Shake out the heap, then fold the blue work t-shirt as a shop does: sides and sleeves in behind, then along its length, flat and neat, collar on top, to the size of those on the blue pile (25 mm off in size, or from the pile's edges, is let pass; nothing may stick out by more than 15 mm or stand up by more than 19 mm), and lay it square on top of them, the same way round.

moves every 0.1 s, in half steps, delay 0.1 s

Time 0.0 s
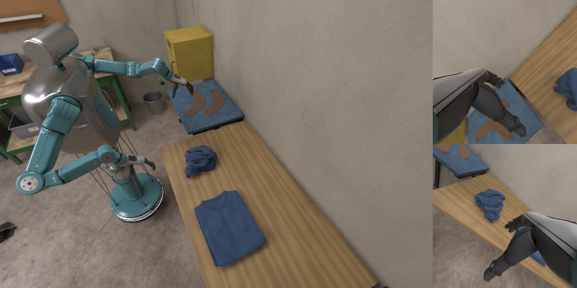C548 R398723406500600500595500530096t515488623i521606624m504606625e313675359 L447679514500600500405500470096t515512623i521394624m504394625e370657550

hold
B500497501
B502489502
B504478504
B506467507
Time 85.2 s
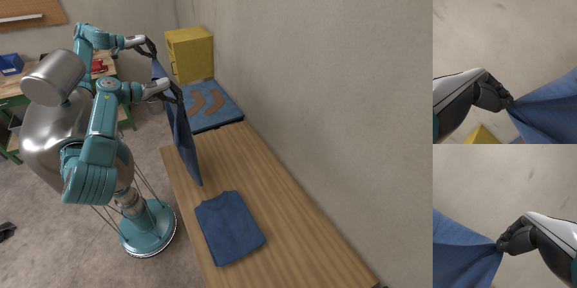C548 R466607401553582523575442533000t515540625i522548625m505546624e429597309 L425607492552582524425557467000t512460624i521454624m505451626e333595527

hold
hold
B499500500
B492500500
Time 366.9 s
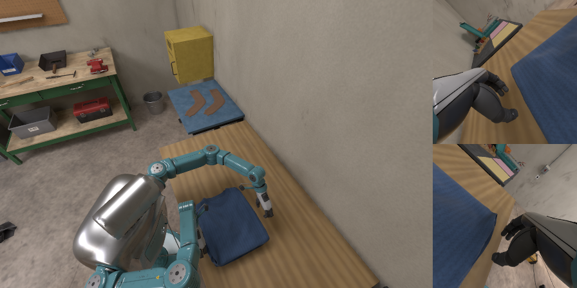C548 R479759320500600500533500406044t515517624i521576625m504577625e472689276 L557759361500600500448500586045t515483624i521423625m504424625e492719427

R501538502e500502513 L497536500
Re498492507 L497512500
hold
hold
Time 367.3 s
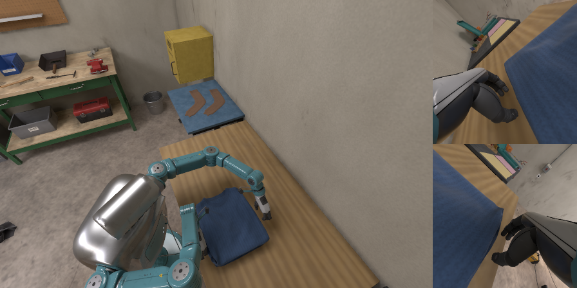C548 R479766320500600500533500406044t515517624i521576625m504577625e473693278 L557765361500600500448500586045t515483624i521423625m504424625e491723427

L500500500
R501500502 L497500500
R506500501e503512498 L495500496
R508502504e505520496 L492500496
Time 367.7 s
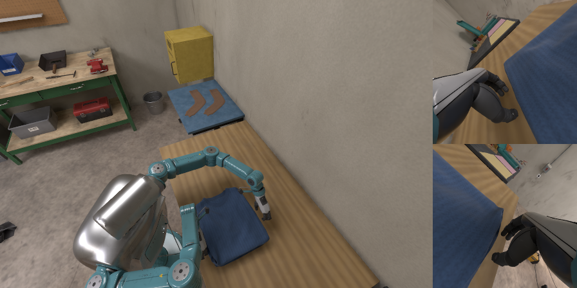C548 R479765320500600500533500406044t515517624i521576625m504577625e473693278 L556765361500600500448500586045t515483624i521423625m504424625e491723427

R511500504e505520496 L492500496
R509500505e504520499 L493500498
R508502504e503516498 L492502496
R510500503e503518498 L492500496
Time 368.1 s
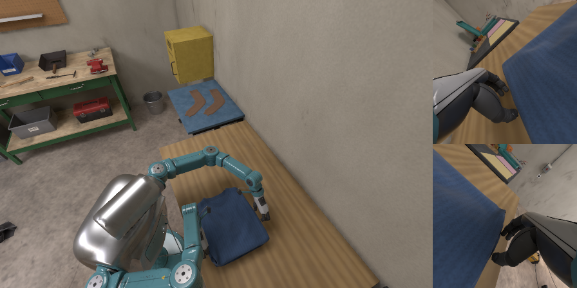C548 R481766321500600500533500406044t515517624i521576625m504577625e474697277 L555766360500600500448500586045t515483624i521423625m504424625e490724428

R510500503e503518498 L490500497
R511502504e503516500 L490502497
R511500504 L492502496
R508500504 L492500496
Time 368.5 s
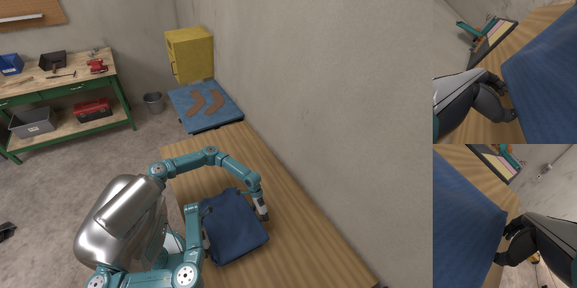C548 R484766322500600500533500406044t515517624i521576625m504577625e475701277 L553766359500600500448500586045t515483624i521423625m504424625e490724429

R508500504 L492500496
R508502504 L493502498
hold
hold
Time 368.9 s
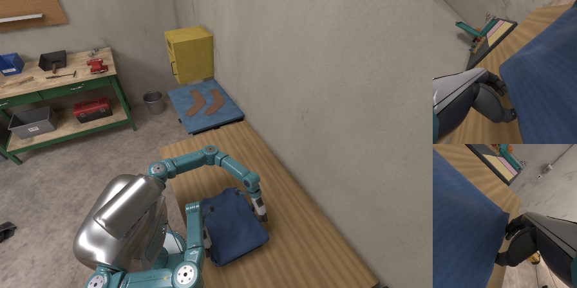C548 R485766322500600500533500406044t515517624i521576625m504577625e475701278 L551766359500600500448500586045t515483624i521423625m504424625e490724430

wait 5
R496498498 L504498502
R489498496 L508498504
R488500494 L511500504
R489500496 L511500504
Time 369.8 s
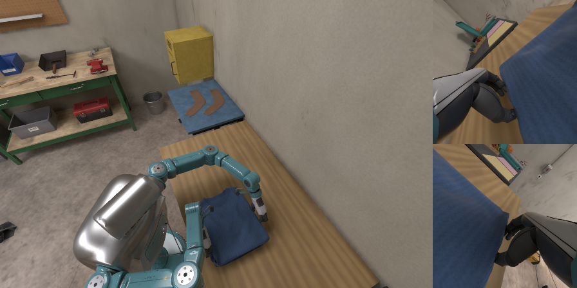C548 R484766322500600500533500406044t515517624i521576625m504577625e475701277 L552766359500600500448500586045t515483624i521423625m504424625e490724429

R489500496 L511500504
R488500494 L511498504
R488500494 L511498504
R489500496 L511500504
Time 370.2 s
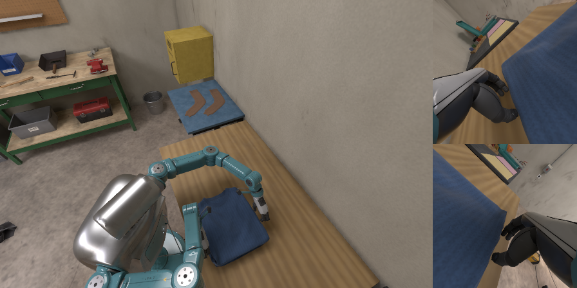C548 R481766321501600500533500406044t515517624i521576625m504577625e475701276 L555766360500600500449500586045t515483624i521423625m504424625e490724428

R489500496e501508494 L509500505
R492498496e502516493 L508500504
Re502514496
R499500498 L503500500
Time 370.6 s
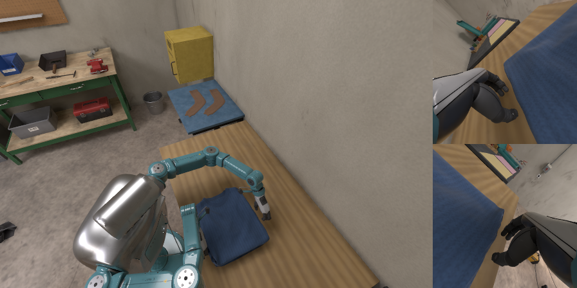C548 R480765320500600500533500406044t515517624i521576625m504577625e475703275 L556765361500600500448500586045t515483624i521423625m504424625e491723427

hold
hold
hold
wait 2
R493502513500498503500e487434533
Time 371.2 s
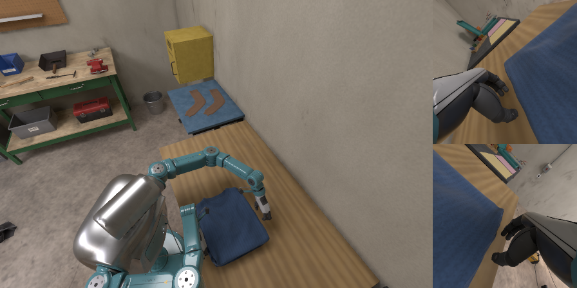C548 R479765320500600500533500406044t515517624i521576625m504577625e475703275 L557765361500600500448500586045t515483624i521423625m504424625e491723427

R491502517e470378556
R492500516499502498500e471404550
R495502514e485462529
R497502515e495490519
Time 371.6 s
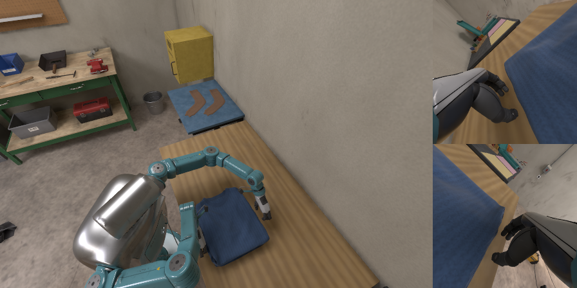C548 R478766323500600499533499406044t515517624i521576625m504577625e470686285 L557765361500600500448500586045t515483624i521423625m504424625e491723427

R497500515e495494516
R494500515e495494514
R496502511e496494511
R499502508e496494511
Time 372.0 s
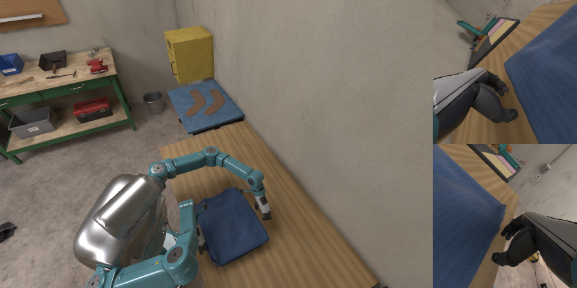C548 R477766326500600499533499406044t515517624i521576625m504577625e469685287 L557765361500600500448500586045t515483624i521423625m504424625e491723427

R498500507
R499500506
R504502505e508512497
R511502504e508518491
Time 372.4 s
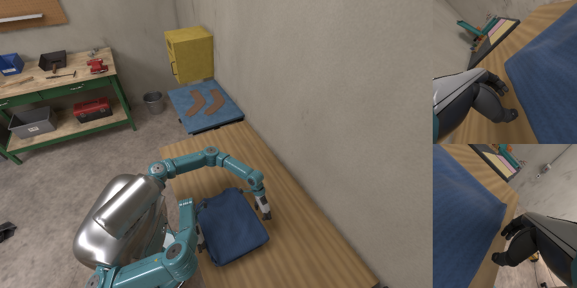C548 R477766327500600499533499405044t515517624i521576625m504577625e469686289 L557765361500600500448500586045t515483624i521423625m504424625e491723427

R514500505e510522490
R515500506e508520494
R516500508e506518498
R515500506e504514499
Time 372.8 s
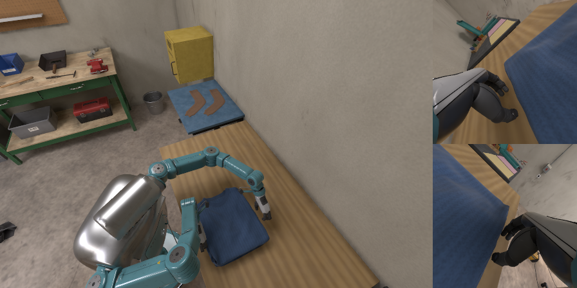C548 R480767328500600500533500405044t515517624i521576625m504577625e471690288 L557765361500600500448500586045t515483624i521423625m504424625e491723427

R514500505e506518495
R514500505e506520495
R512498506e505516496
R508498504
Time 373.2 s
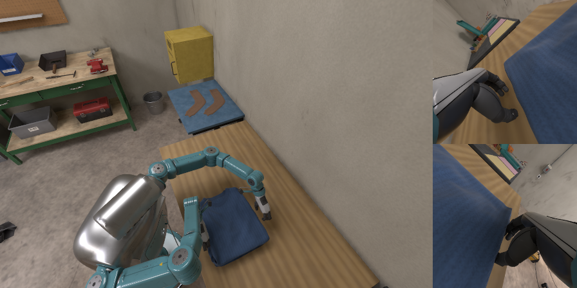C548 R482767329500600500533500405044t515517624i521576625m504577625e472693288 L557766361500600500448500586045t515483624i521423625m504424625e491724427

hold
hold
Ri500500501
hold
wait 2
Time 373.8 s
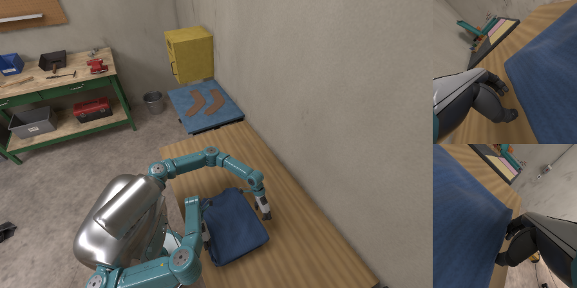C548 R483766330500600499533499405044t515517624i521576626m504577625e472694288 L557765361500600500448500586045t515483624i521423625m504424625e491724427

hold
R500500503
Ri499500499
hold
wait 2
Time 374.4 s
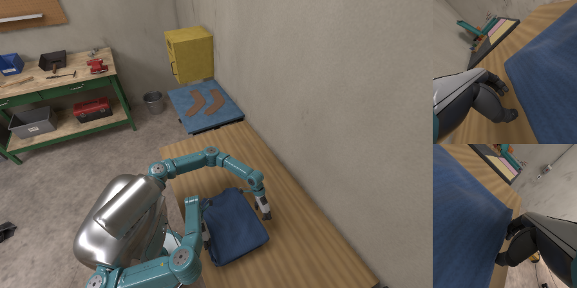C548 R483766330500600499533499405044t515517624i520576625m504577625e472694288 L557765361500600500448500586045t515483624i521423625m504424625e491724427

R481500492i501500500 L500496500
R463500485e494472492 L503490500
R461498485e479434511 L503486500
R469492486500500500500e464414522 L503482500
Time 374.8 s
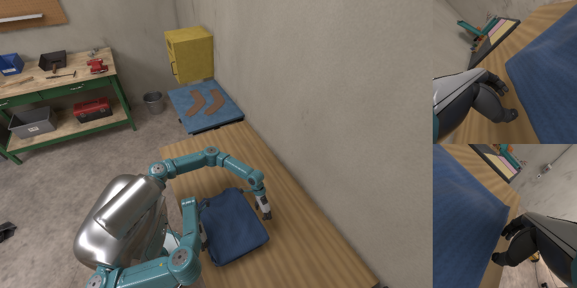C548 R478766328500600500533500406044t515517624i521576625m504577625e472692287 L557764361500600500448500586045t515483624i521423625m504424625e491723427

R477478487e472436509 L502476503
R483466488 L504472502
R488454491 L506466501
R490448493e498484471 L504462502
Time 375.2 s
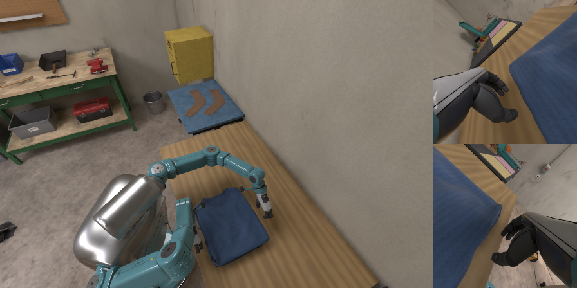C548 R474760326500600500533500405044t515517624i521576625m504577625e466677288 L558758362500600500449500586045t515483624i521423625m504424625e492720426

R490450493502500503500e506500465 L501462502503502500500
R494454492505498504500e508504458 L500464500507502502500
R497456492508498504500e502496460 L502462499508504504500
R495456494510498503500 L502460499509504505500
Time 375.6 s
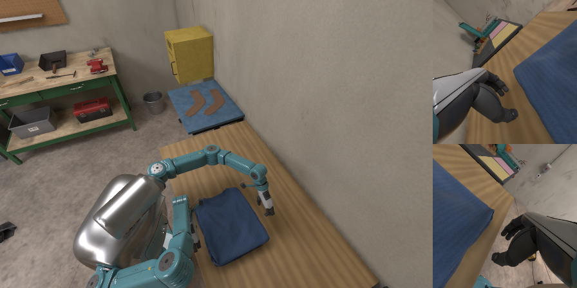C548 R472749324498600504534504406044t515517624i521576625m504577625e466677280 L558750362498600504450496587045t515483624i521423625m504424625e493716424

R495458494511498504500e486472465 L499460498509504505500
R495458494511496504500 L499460498510504507500
R495456494511496504500 L500458500512504506500
R495456494509498505500e481472469 L502456499511504504500
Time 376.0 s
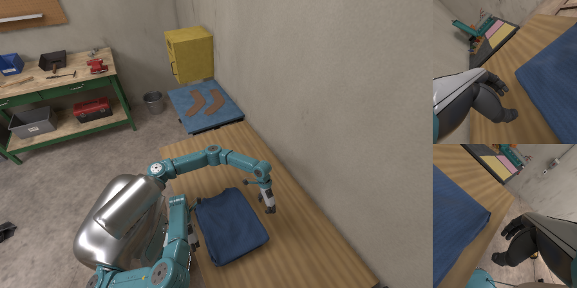C548 R471741323496599511536511407044t515517624i521576625m504577625e464672274 L558742362494599510453489587045t515483624i521423625m504424625e495711420

R498456494509498505500e470460475 L500456497509504505500
R498456497511498504500e466456476 L499454498509504505500
R498456497511498504500e468462474 L499454498511504504500
R499456496511496504500e475474474 L499452498511504504500
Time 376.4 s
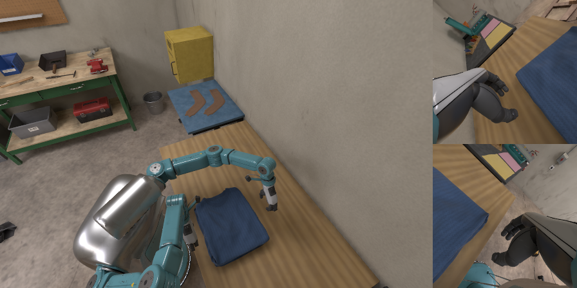C548 R470731322492598519536521409044t515517624i521576625m504577625e457663267 L558731362491598518456480588045t515483624i521423625m504424625e498703411

R499456496511496504500 L500450500511504504500
R499458496510498503500 L500452500509504505500
R500474497 L499470498
R500490500501500502500
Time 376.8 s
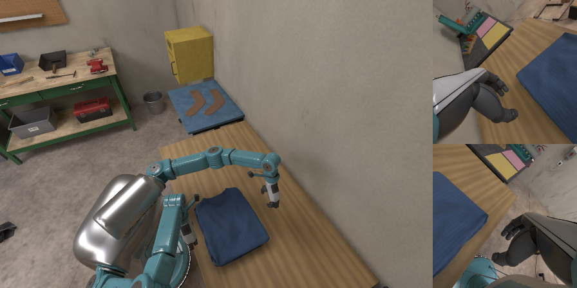C548 R470723322490596525538527411044t515517624i521576625m504577625e454661262 L557722362488596524459473587045t515483624i521423625m504424625e498695403

hold
hold
hold
R507524490495500496500
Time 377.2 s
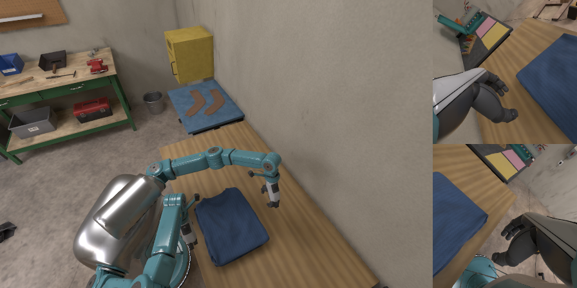C548 R470722322489596525537527411044t515517624i521576625m504577625e454661262 L557722362488596524459473587045t515483624i521423625m504424625e498695403

R514548479489502496500 L500500500
R516558475486504495500
R517558477486504495500
R517558482485504494500
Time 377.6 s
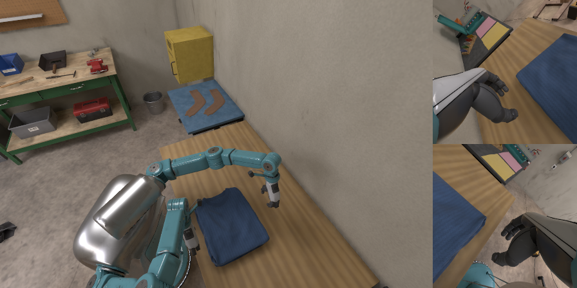C548 R473733317493598517536518409044t515517624i521576625m504577625e457664264 L557722362488596524459473587045t515483624i521423625m504424625e498695403

R516558485485504494500
R516558488485504494500
R515558491486504495500
R515560496488504494500e529540531
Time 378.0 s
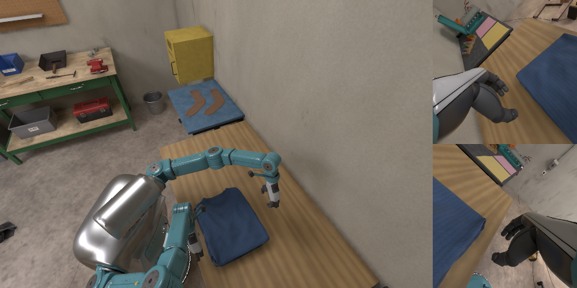C548 R476744314497600507534508406044t515517624i521576625m504577625e460667268 L557722362488596524459473587045t515483624i521423625m504424625e498695403

R516560501488504494500e538560524
R515560503491502495500e544580514
R515560506e540584502 Le500502500
R516560508e533584497
